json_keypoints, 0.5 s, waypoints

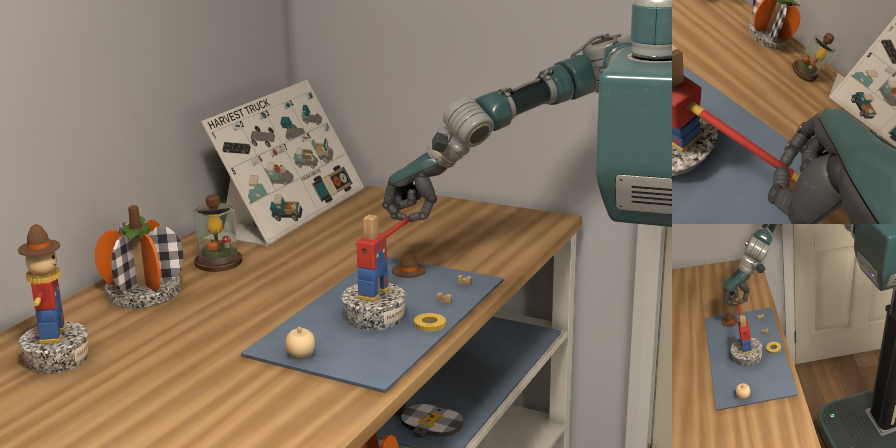R 507 -212 138, 0 15 -99, 100 -1 0, 0, tips 19 37 106, 19 54 108, 6 45 62, -10 44 55, -22 42 50. Base. Camera -116 1485 816, 39 -85 -35, -92 -40 -5
{"arm": {"points": [506.4, -230.4, 256.9, 496.6, -212.0, 138.3, 516.6, -212.2, 138.3], "thumb": [19.4, 36.5, 105.9], "index": [18.9, 53.8, 107.5], "middle": [6.2, 44.8, 62.0], "ring": [-10.2, 43.6, 55.4], "little": [-22.0, 41.7, 50.4]}, "base": [0.0, 0.0, 0.000]}

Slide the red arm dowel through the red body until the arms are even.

{"arm": {"points": [506.7, -226.7, 256.7, 496.9, -208.4, 138.1, 516.9, -208.6, 138.1], "thumb": [19.4, 49.4, 98.8], "index": [21.9, 40.8, 97.5], "middle": [6.2, 44.8, 63.0], "ring": [-10.3, 43.8, 55.0], "little": [-21.5, 41.7, 50.5]}}
